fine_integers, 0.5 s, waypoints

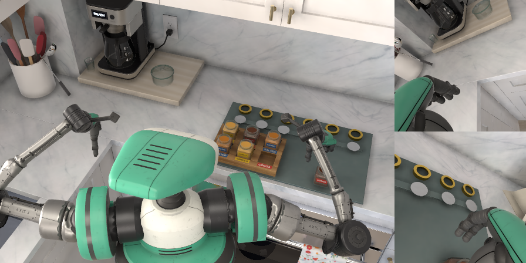R 333 -507 121, 1 0 -100, 61 -79 0, 56, tips 15 11 124, 24 82 126, 7 82 125, -10 40 66, -22 39 59. L 392 228 222, 0 0 -100, -100 0 0, 96, tips 15 12 123, 21 -106 124, 4 -106 125, -13 -107 122, -28 -104 102. Base. Camera -659 -8 1258, 71 -7 -70, -11 -99 -2
33333,-50670,12139,29721,10162,217,5574,1490,1117,12444,2355,8200,12551,662,8183,12529,-972,3993,6572,-2158,3893,5946,39176,22784,22151,22206,-22189,0,9600,1510,1199,12309,2108,-10570,12422,399,-10624,12529,-1252,-10686,12156,-2814,-10440,10220,0,0,0

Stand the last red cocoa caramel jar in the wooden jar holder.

29382,-53612,10610,29692,10236,107,5579,1505,1124,12443,2351,8205,12553,658,8177,12527,-976,4019,6588,-2122,3936,5864,39182,22767,22157,22216,-22198,-2,9600,1510,1199,12309,2108,-10569,12422,399,-10624,12529,-1252,-10686,12156,-2814,-10440,10220,-7,-3,0
